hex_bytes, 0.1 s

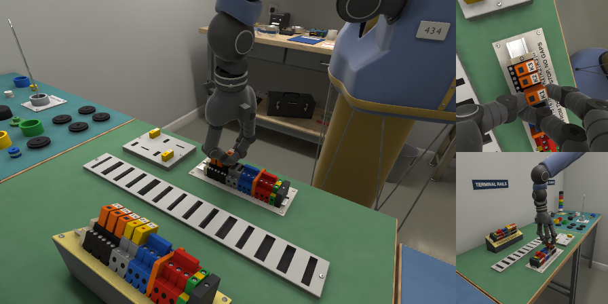R 25 336 482, 6 99 14, 79 -13 60, 3, tips 0 -16 173, 15 26 179, -15 -8 169. Camera 418, 3 56 83, 100 -5 0

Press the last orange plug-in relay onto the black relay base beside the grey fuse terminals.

7FF800800800800800FFF800800800800800800800800800
